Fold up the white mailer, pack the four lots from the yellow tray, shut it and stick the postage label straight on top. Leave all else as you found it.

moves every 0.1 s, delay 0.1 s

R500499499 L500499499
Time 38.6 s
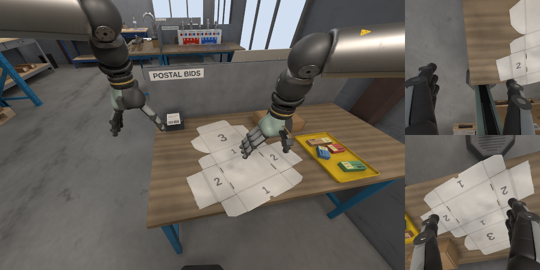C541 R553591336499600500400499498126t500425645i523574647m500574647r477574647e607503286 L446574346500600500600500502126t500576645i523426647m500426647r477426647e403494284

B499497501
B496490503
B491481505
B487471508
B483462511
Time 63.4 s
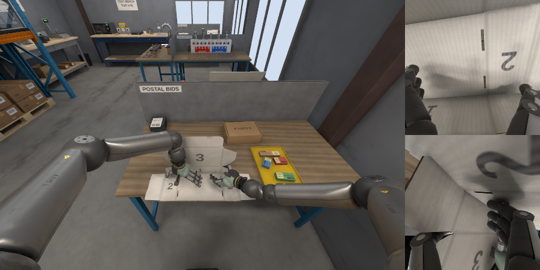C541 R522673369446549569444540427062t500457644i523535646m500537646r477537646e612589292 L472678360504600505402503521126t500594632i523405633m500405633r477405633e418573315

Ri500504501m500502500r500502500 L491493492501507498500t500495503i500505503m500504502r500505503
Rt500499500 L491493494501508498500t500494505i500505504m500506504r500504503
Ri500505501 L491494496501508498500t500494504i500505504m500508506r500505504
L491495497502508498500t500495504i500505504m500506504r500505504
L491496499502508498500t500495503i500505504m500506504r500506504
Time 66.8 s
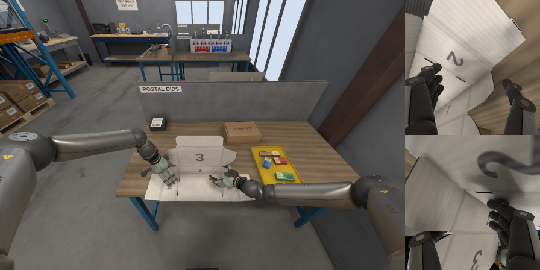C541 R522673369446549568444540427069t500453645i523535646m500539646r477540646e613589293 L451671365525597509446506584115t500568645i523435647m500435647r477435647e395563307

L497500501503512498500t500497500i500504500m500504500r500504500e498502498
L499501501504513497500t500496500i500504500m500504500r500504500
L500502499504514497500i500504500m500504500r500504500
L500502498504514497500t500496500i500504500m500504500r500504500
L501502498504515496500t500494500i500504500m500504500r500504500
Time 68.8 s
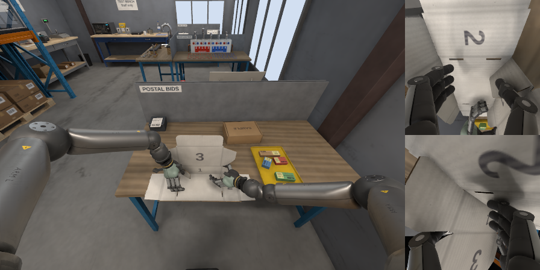C541 R521673369446549568444540427069t500453645i523536646m500539646r477540646e612589293 L471670353529596500509497599077t500552645i523457647m500457647r477458647e402560311

L517508515517492500500t500475495i500514498m500514498
Lt500507501i500495501m500495501r500493501
L492497495495498499500t500519502
L478492485485496498500t500524503i500489501m500489501
L472488484481495497500t500519501r500495500e488487495
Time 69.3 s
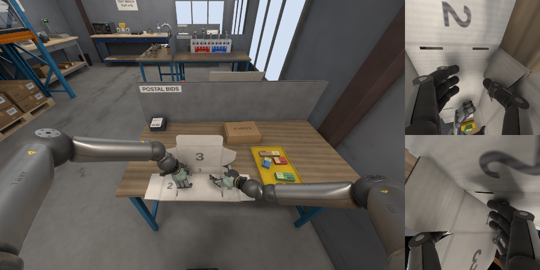C541 R521673369446549568444540427069t500453645i523536646m500539646r477540646e612589293 L477672358528593522498477597052t500534644i523464647m500464647r477464647e402564311

L475485486482495496500t500511501i500500499m500500499r500500499e488487494
L479482490489491495500t500509500i500498500m500498500r500498500
L481479492497484495500t500506499i500497500m500497500r500497500
L483478494503482495500t500498499
L486480494504482496500t500494500
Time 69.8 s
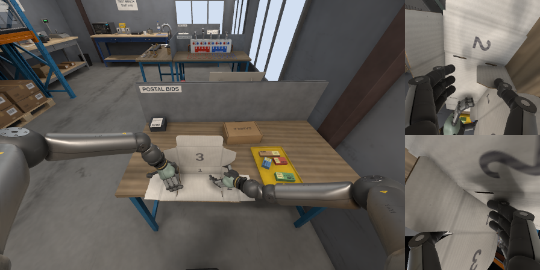C541 R521673369445549568444540427069t500453645i523536646m500539646r477540646e612589292 L465665352533594506480500598076t500552645i523459646m500458646r477458647e391559305

L488483492503483496500t500493500
L491488488502484496500
L491491477502483496500t500497500
L491492465501483495500
L493494457501484495500
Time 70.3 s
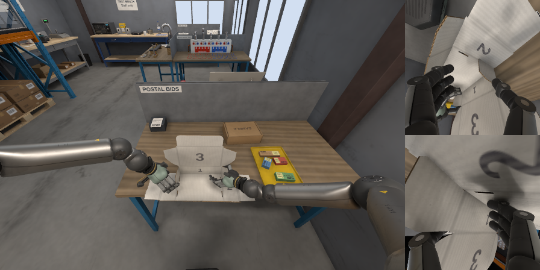C541 R522674369446549568444540427069t500453645i523536646m500539646r477540646e612589293 L459657346536591523450498587072t500547645i523457646m500457646r477457647e376559292

L496496454501485496500e478503472
L498498465501489497500
L500499486
hold
L501500500
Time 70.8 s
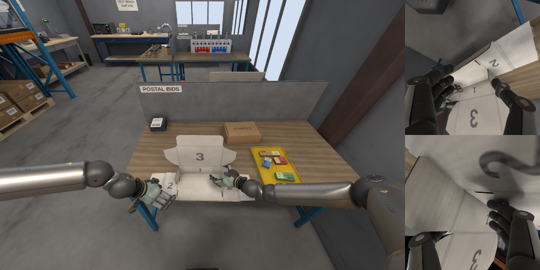C541 R522673369446549568444540427069t500453645i523535646m500539646r477540646e613589293 L456654329535588533432500573072t500546645i523457646m500456646r477457647e367560280

L500500499499500500500
L501501485499495500500
L504503467499489499500
L505506462499485498500
L504509468499485498500
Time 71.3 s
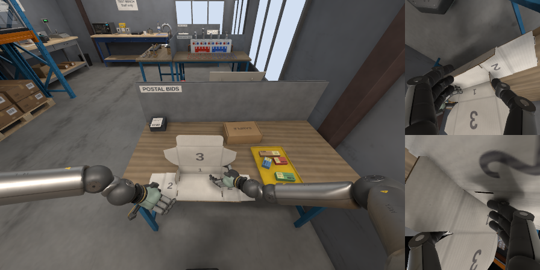C541 R522673369446549568444540427069t500453645i523535646m500539646r477540646e613589293 L457655324534588533428501570072t500546645i523457646m500456646r477457647e366562278

L504513480500486498500
L504515491501488498500
L504521497502489498500e505516504
L503526500502490498500
L502525502503491498500
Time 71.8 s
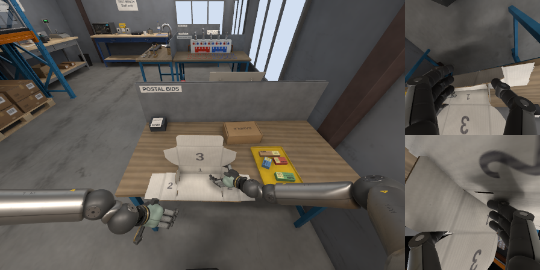C541 R522673369446549568444540427069t500453645i523536646m500539646r477540646e613589293 L459663313527586542412505547072t500546645i523457646m500456646r477457647e367570278

L502519503503492498500i500499500m500499500r500499500
L501512510501493497500t500501500i500498500r500498500
L502506520498495495500t500501500i500499500r500499500
L502502524498500495500t500503500i500496500m500497500r500496500
L502500523498505498500t500501500i500499500m500499500r500499500
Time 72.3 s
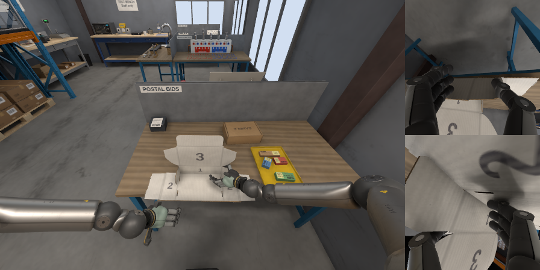C541 R522673369446549568444540427069t500453645i523535646m500539646r477540646e613589293 L460672318526584547407509534073t500546645i523456646m500456646r477456647e370577280

L502498519498511501500t500504500i500496500m500496500r500496500
L503496516498515503500t500501500i500499500m500499500r500499500e507487515
L504495514499518505500t500505500i500496500m500496500r500496500e509486517
L506495513500519507500t500506500i500495500m500495500r500495500
L512496512502521509500t500507500
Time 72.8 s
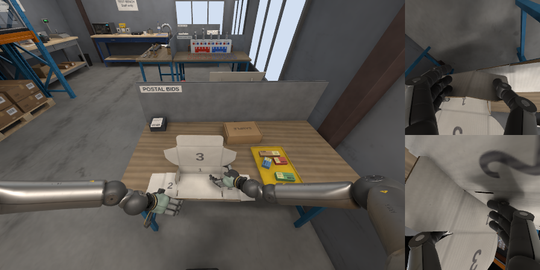C541 R522673369446549568444540427069t500453645i523535646m500539646r477540646e613589293 L462671328533587538416508553078t500549645i523453646m500453646r477453647e372572285

L518495512504522511500t500502500i500501500m500500501r500501500
L523495509505518510500t500501500i500502500m500501500r500502500
L525496503504512507500t500497500i500501500m500501500r500501500
L525498499502505504500t500498500i500503500m500503500r500502500e525498523
L524498498501500503500t500492500i500504500r500503500e526501521
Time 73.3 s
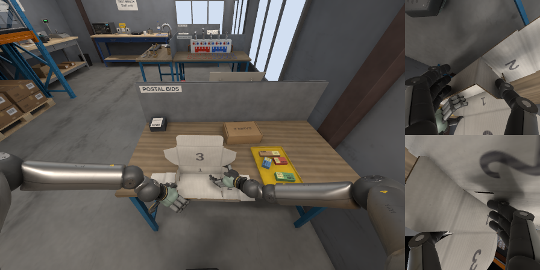C541 R522673369446549568444540427069t500453645i523535646m500539646r477540646e612589293 L471670333530590533437492578085t500553645i523451646m500451647r477451647e383569297

L520499497500495502500t500481499i500509500m500508500r500508500e524504517
L517500495499489500500t500472497i500513500m500512500r500513500
L514500494498485499500t500474497i500512500m500512500r500514500
L513500492497484499500t500476495i500516498m500516498r500520498
L514501491497484499500i500515498m500515498r500516498
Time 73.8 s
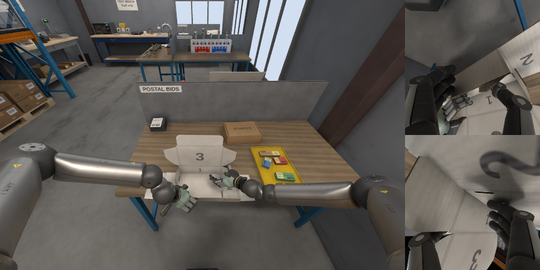C541 R522673369446549568444540427069t500453645i523536646m500539646r477540646e613589293 L481669331523591535428492569054t500533644i523462647m500461647r477461647e395571306

L514501490498484499500t500492499
L509501493499488499500t500497500i500504500m500504500r500511499
L503502497t500499501i500499501m500499501r500509500
L496501503500500500500t500499500r500504500
L489500507501507501500t500498499i500499500m500499500r500500501
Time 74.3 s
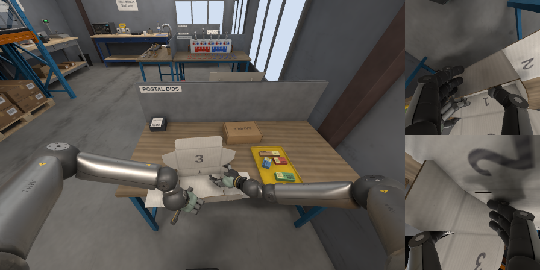C541 R521673369446549568445540427069t500453645i523535646m500539646r477540646e612589293 L486669327517591537416494554037t500529644i523475645m500474645r477464646e404575310

L484500510502511501500t500499499r500499500
L483499509503513501500t500499499i500501499m500501499r500501499e476491489
L483499507503513501500i500500499m500500499r500502499e478491489
L484499505503513501500t500501500i500499500m500499500e479491489
L484499504503514501500t500504500i500495500m500495500r500499500
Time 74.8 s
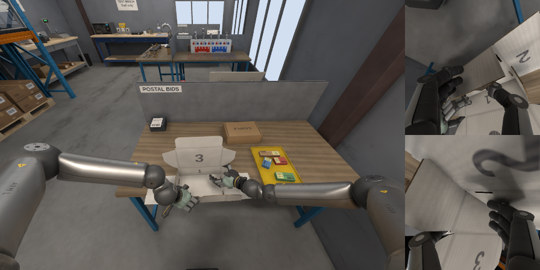C541 R521673369446549568444540427069t500453645i523536646m500539646r477540646e612589293 L480669331523590536429491570036t500528643i523475645m500474645r477460647e395571306

L485499502503513501500t500505501i500496501m500496501r500502500
L481501498505505498500t500508501i500493501m500494501r500499500
L477503492508495494500t500504501i500496501m500497501r500501500
L475504487509490492500t500505501i500494501m500494501r500498500
L475504486509489492500t500502500i500497500m500497500r500500499
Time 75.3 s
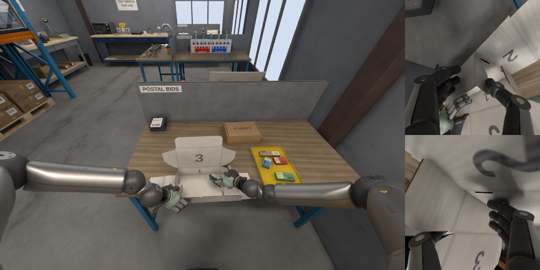C541 R521673369446549568444540427069t500453645i523536646m500539646r477540646e612589293 L471669331530586540438485577048t500534644i523469646m500468646r477458647e381571295

L478504488508491491500t500505500i500494500m500494500r500496499
L481504490507494490500t500502500i500498500m500498500r500499500
L484503492507496489500t500505500i500495500m500495500r500497500
L484503493508497489500t500502501i500498501m500499501r500500501e485511467
L484503493508497490500t500505500i500495500m500495500r500497500e488511470
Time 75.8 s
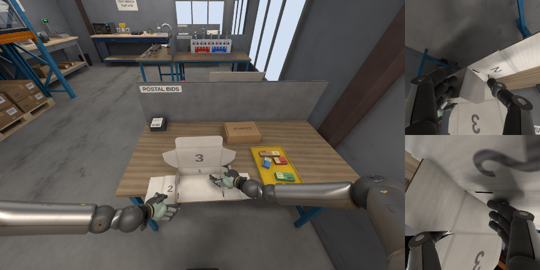C541 R522673369446549568444540427069t500453645i523536646m500539646r477540646e613589293 L460671326537574556425488565057t500538644i523464646m500463646r477456646e367577275

L484503493508497490500t500502500i500498500m500499500r500499500e491509474
L485503493507497490500t500504500i500496500m500496500r500497500e494509478
L484504493507497490500e495510478
L489503495506498493500m500498500r500499500e497508485
Lr500501500
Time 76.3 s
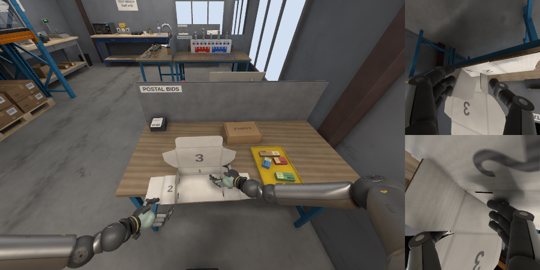C541 R522673369446549568444540427069t500453645i523535646m500539646r477540646e613589293 L452673323546558567420494560066t500542645i523459646m500459647r477453647e362582261

L500499500501500499500r500503500
Lr500503500
L501500499t500501500m500499500r500503500
L496510489500498495500
L489523475501495489500r500502500
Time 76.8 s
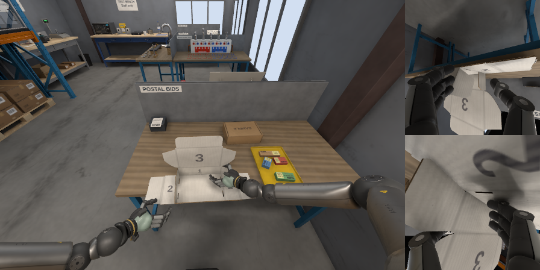C541 R522673369446549568444540427069t500453645i523536646m500539646r477540646e613589293 L450673322547555569420495560068t500543645i523458646m500458647r477455647e362583260

L486528471503493486500
L487524478503493486500t500501500i500499500
L492517486503494487500m500499500r500499500
L496510493502495488500r500499500
L498504503501497493500i500499500
